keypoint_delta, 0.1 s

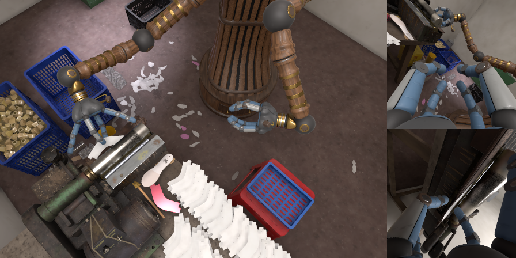R -368 976 346, 43 50 -75, 8 -85 -52, 27, tips 0 -24 179, 146 0 157, 0 23 179, -146 0 157. L 176 960 457, -94 21 26, -17 -97 17, 44, tips 0 31 179, 32 0 179, 0 -32 179, -32 0 179. Camera 1846, 0 93 37, 100 0 0

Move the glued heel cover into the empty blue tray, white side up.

R503508495499504503499496498t500499500i500500500m500500500r500500500 L500500500499496501501505499i500500500m500500500r499500500
